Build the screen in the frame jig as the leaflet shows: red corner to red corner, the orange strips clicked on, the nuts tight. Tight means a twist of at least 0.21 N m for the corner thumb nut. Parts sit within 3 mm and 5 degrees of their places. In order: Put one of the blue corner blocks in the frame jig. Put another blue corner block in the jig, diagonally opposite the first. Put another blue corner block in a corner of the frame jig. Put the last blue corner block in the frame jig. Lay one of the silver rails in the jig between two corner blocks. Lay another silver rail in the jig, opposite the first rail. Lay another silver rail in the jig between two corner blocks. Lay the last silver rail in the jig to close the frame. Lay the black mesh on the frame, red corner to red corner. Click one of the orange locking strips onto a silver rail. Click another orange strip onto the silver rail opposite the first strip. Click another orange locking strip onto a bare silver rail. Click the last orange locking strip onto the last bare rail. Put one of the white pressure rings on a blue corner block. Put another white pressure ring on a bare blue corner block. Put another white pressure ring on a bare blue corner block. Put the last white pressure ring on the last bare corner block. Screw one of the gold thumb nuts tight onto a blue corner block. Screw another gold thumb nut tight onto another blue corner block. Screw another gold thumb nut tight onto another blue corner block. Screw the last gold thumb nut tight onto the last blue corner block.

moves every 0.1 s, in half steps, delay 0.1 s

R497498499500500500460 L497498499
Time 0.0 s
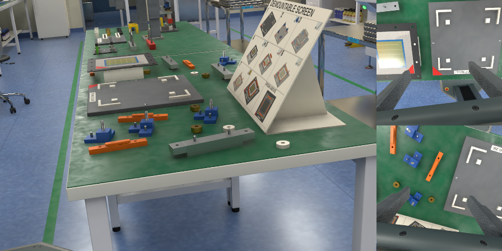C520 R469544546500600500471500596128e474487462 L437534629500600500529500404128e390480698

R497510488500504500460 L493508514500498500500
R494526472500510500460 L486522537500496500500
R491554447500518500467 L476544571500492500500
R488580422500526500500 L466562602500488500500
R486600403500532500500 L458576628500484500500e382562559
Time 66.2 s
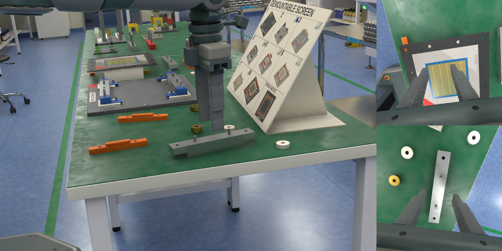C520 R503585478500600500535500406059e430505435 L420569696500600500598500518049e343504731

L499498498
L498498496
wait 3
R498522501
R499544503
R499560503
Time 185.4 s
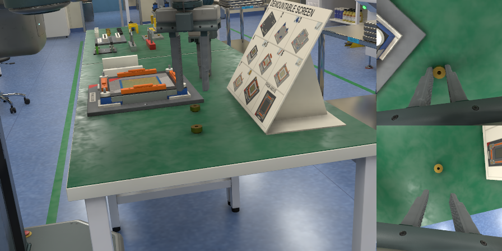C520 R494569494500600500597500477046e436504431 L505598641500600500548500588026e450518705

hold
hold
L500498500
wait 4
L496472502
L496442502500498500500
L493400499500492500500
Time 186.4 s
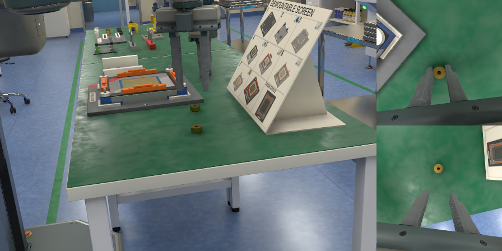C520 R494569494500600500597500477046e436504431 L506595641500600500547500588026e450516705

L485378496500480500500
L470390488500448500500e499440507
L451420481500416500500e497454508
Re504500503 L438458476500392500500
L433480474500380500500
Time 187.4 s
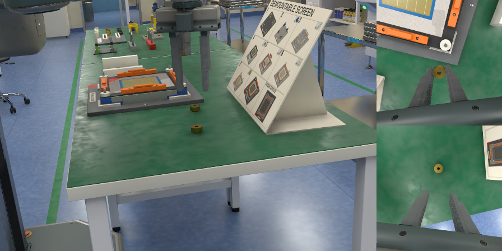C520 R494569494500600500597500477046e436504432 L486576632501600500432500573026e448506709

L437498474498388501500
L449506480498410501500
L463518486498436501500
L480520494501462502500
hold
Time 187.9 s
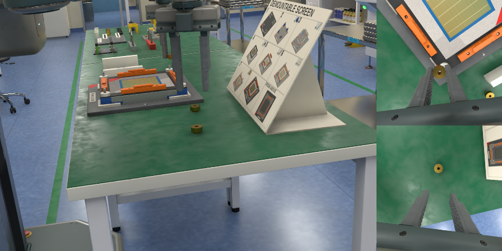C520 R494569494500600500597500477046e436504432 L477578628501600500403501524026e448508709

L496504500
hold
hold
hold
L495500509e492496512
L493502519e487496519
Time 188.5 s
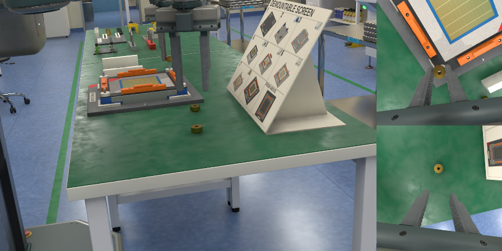C520 R494569494500600500597500477046e436504432 L477579628500600501402500521026e449509708

L491504524499500498500
L491508524
L494508516
L495510509
L497512504
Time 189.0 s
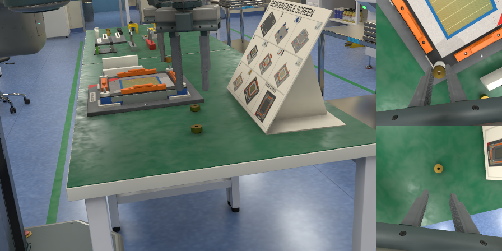C520 R494569494500600500597500477046e436503432 L476580632501600500402501521026e446509712

L497514504
L496516502
L496518502
L498516501
L498514501
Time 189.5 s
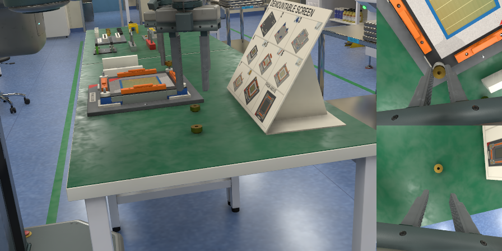C520 R494569494500600500597500477046e436503432 L475584632501600500402500521026e446511712

hold
L498504501
hold
hold
L498500501500548500500
L498500501500594500500
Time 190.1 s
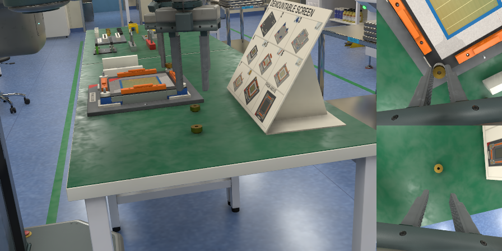C520 R494569494500600500597500477046e436503432 L475585632501600500402500521026e446512712

L498500501500632500500e502492499
L498500501500646500500
L498500501500652500500e501486502
L498500501500654500500
L498500501500654500500
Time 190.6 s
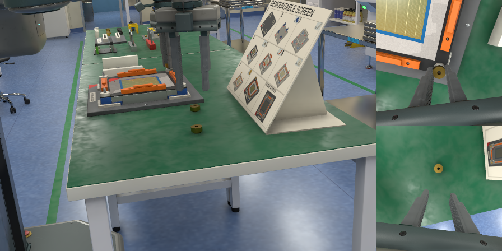C520 R494569494500600500597500477046e436504432 L475585632500600500456500590025e446510711

L498500501500654500500e503490496
L498500501500654500500
L498500501500654500500
L498500501500654500500e502490499
L498500501500654500500
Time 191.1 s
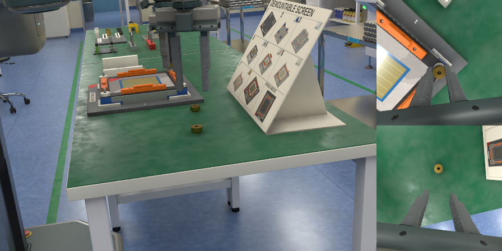C520 R494569494500600500597500477046e436504432 L475585632500600500566500575025e446508711

L498500501500654500500
L499500503502654499500e505488496
Re503498501 L499500503502654499500
L499500503502654499500
L499500503502654499500
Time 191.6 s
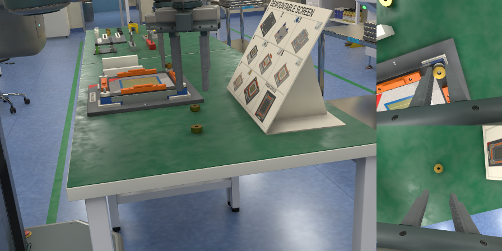C520 R494569494500600500597500477046e436504432 L475585632500600500598500479025e447505711

L499500503502654499500
L499500503502654499500
L499500503502652499500
L499500503499652498500e502492495
L499500503499654498500
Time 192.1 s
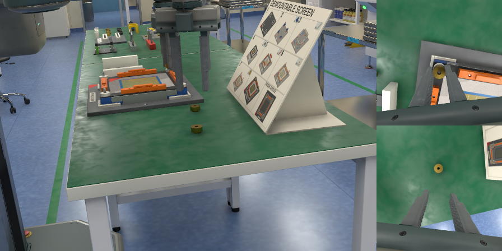C520 R494569494500600500597500477046e436503432 L475585632500600500530500404025e447504711

L499500503499654498500
L498500501501654497500
L498500501501650497500
Re503500501 L498500501502616499500e503492496
L498498501500570500500
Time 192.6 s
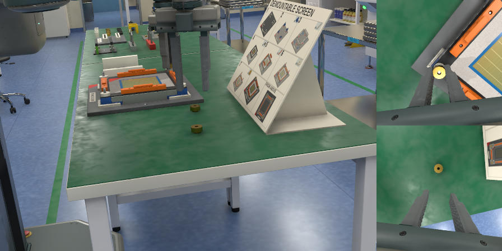C520 R494569494500600500597500477046e436503432 L475585632500600500440500420025e447503711

hold
L498498501499510498500
hold
hold
hold
L498500501500500500514
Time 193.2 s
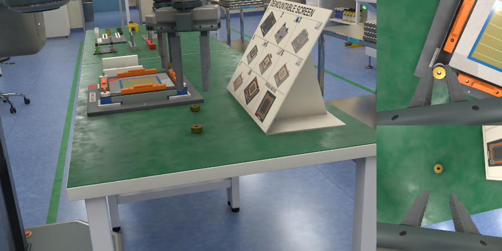C520 R494569494500600500597500477046e436503432 L475585632500600500425500434025e447502711

hold
hold
hold
L499498503499482498500
L499498503499440498500
L498498501500396500500
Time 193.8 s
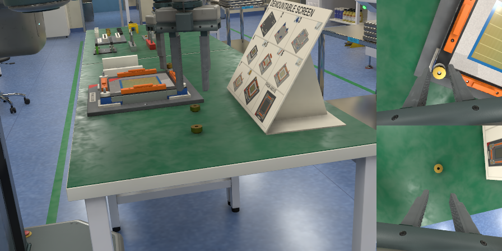C520 R494569494500600500597500477046e436503432 L476585632500600500428500431039e447502711

L498498501500366500500e503504496
L498498501500352500500
L498498501500348500500
L496500502500348500500
L496500502500348500500e501510502
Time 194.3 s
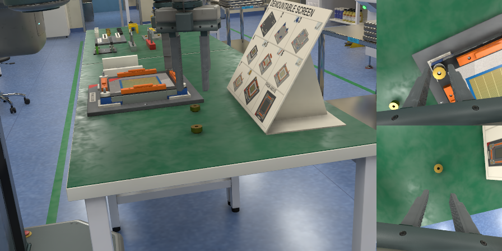C520 R494569494500600500597500477046e436503432 L476585632500600501501501400039e447503711

L499498503499348498500
L498498501499348498500
L498498501499348498500
L496500502498346501500e497508504
L496500502498346501500
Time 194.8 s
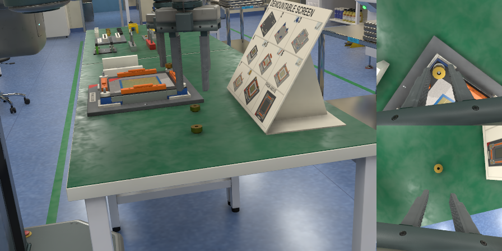C520 R494569494500600500597500477046e436503432 L475585632500600501592500461039e447506711

L498498501500346500500
L498498501500348500500
L498498501499348498500e501510497
L498498501499348498500
L498498501499348498500
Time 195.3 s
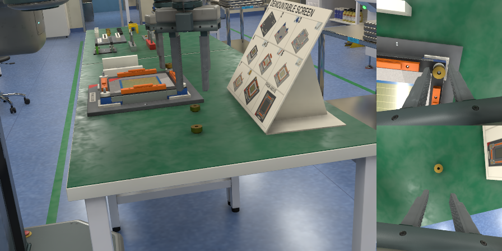C520 R494569494500600500597500477046e436503432 L476585632500600500585500553039e446507711

L498496501500348500500
L496498502500348500500e501510497
L497500504500346500500
L499500503500346500500
L498500501500346500500e500508500
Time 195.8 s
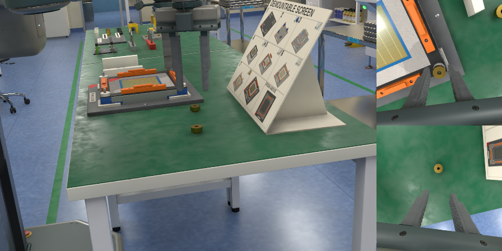C520 R494569494500600500597500477046e436504432 L475585632500600500486500599039e446510712

L498498501499348498500
L498498501499348498500
L496500502500348500500
L496500502500364500500
L499498503500408500500
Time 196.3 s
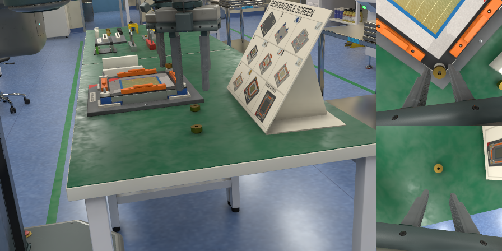C520 R494569494500600500597500477046e436503432 L475585632500600500407500536039e446512712

L498498501500452500461
hold
hold
hold
L498500501500518500500e502494499
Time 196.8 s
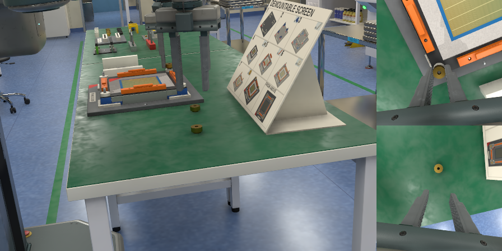C520 R494569494500600500597500477046e436503432 L476585632501600500400501507025e446513712

L498500501500560500500
L498500501500604500500
L498500501500634500500
L498500501500648500500e502486499
L496500502500652500500
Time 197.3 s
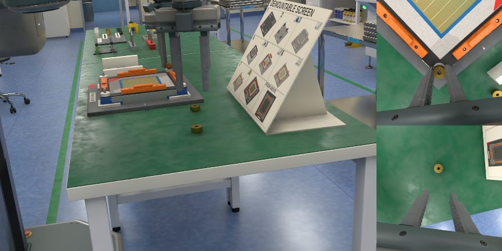C520 R494569494500600500597500477046e436503432 L476585632501600500418501558025e446511712

L496500502500652500500
L496500502502652499500
L496500502502652499500e506488493
L496500502502654499500
L497500504502654499500
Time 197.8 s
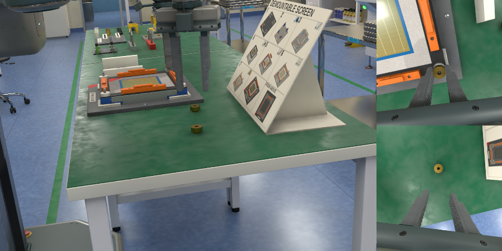C520 R494569494500600500597500477046e436504432 L475585632501600499510501600025e446509712

L499500503502654499500
L499500503502652499500e506486493
L499500503502652499500
L499500503502652499500
L499500503502654499500
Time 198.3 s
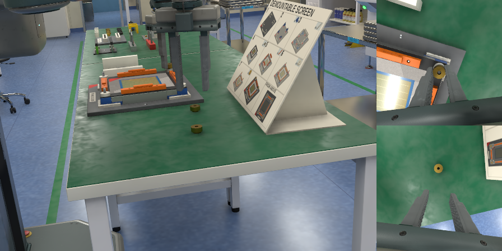C520 R494569494500600500597500477046e436504432 L475585632500600499587501550025e446507711

L499500503501654497500
L499500503501654497500e503490496
L499500503501652497500
L499500503499652498500
L499500503500652500500
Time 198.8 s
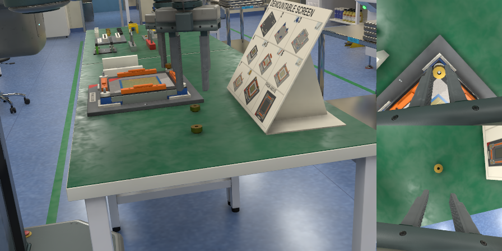C520 R494569494500600500597500477046e436503432 L475585632500600500586500448025e447505711

L499500503500654500500e503492496
L498500501501654497500
L498500501499654498500
L500500500499652498500
L500500500500652500500e503488496
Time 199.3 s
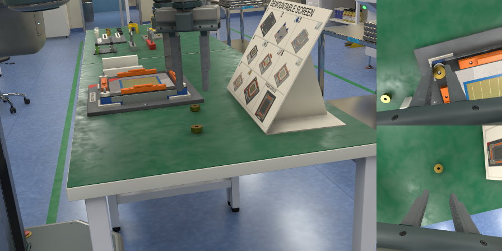C520 R494569494500600500597500477046e436503432 L475585632500600500487500401025e447504711

L500500500500636500500
L498500501500592500500
L498500501499548498500
hold
hold
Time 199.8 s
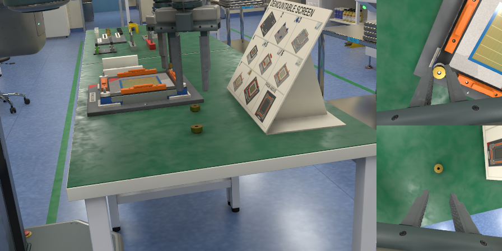C520 R494569494500600500597500477046e436503432 L475585632500600500425500433025e447502711

hold
L498498501500500500514
hold
L498498501500498500500
L498498501500462500500
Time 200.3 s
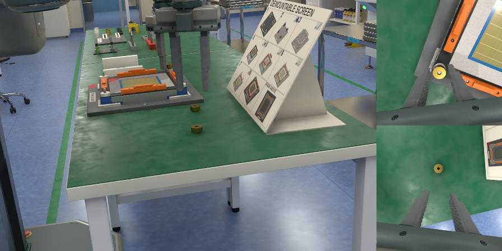C520 R494569494500600500597500477046e436503432 L475585632500600501425501434039e447502710

L498498501499416498500
L498500501499376498500
L498500501499356498500e500510500
L496500502498348501500
L496498502498346501500
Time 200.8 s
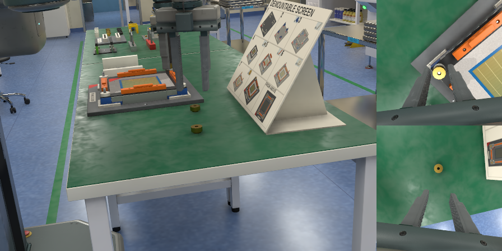C520 R494569494500600500597500477046e436503432 L476586632501600501481501402039e447503711

L496498502498346501500e500506500
L498498501500346500500
L498498501500346500500
L498498501500344500500
L498498501499344498500e500508500
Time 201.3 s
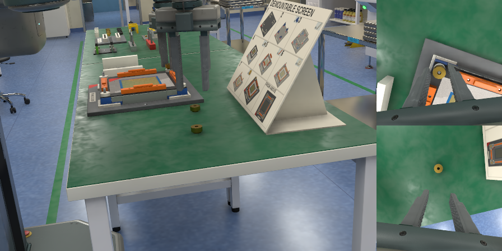C520 R494569494500600500597500477046e436503432 L475585632500600500577500436039e447505711

L499500503499344498500
L499498503499346498500
L498498501498346501500
L496498502498346501500
L498500501500346500500e500512500
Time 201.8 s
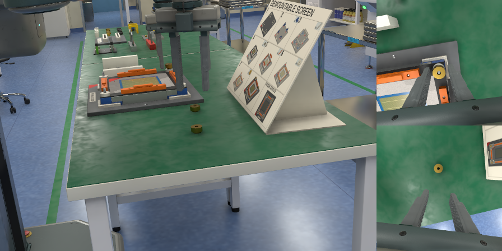C520 R494569494500600500597500477046e436504432 L476585632500600500596500526039e446507711

L498500501500346500500
L498500501500346500500e500506500
L496498502500344500500
L496498502500344500500
L498498501500346500500
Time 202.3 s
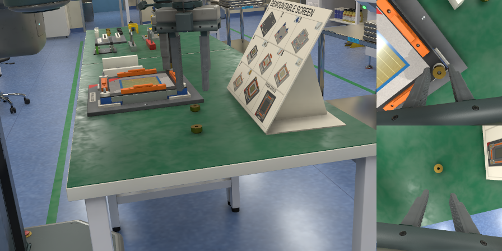C520 R494569494500600500597500477046e436503432 L476585632500600500512500599039e446509712

L498498501500348500500e501510497
L498498501500384500500
L498498501499430498461
hold
hold
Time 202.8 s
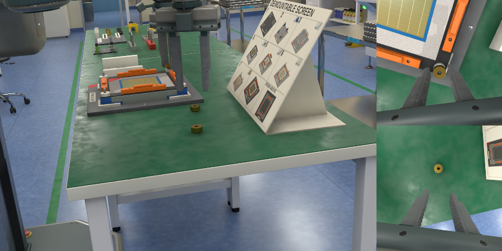C520 R494569494500600500597500477046e436503432 L475585632500600500436500577025e446511712

L499500503500498500500
L499500503500502500500
L499500503500538500500
L498500501500584500500
L498500501500624500500
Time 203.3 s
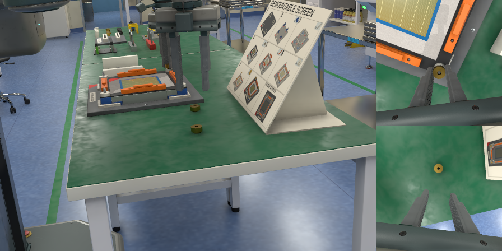C520 R494569494500600500597500477046e436503432 L475585632500600500442500582025e446510712

L498500501500644500500e502488499
Re503502501 L498500501500652500500
L498500501500654500500
L498500501502654499500e504488498
L499500503502654499500
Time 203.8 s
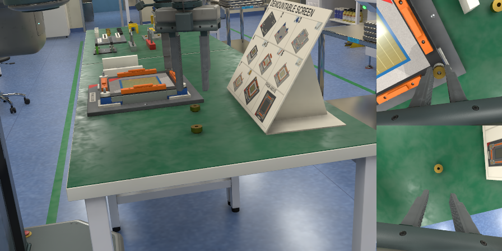C520 R494569494500600500597500477046e436503432 L475585632500600499526501596025e446509712

L499500503500656500500
L499500503500656500500
L499500503500656500500e502488499
L499500503502654499500
L499500503502654499500
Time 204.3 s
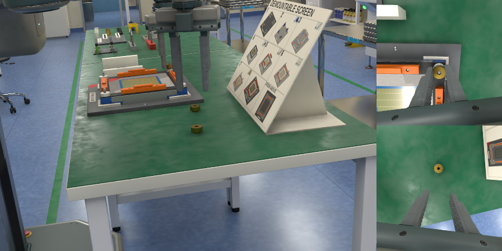C520 R494569494500600500597500477046e436503432 L475585632500600500597501523025e446507711

L499500503502654499500
L499500503500654500500
L499500503500656500500e505490497
L499500503499656498500
L498500501501656497500
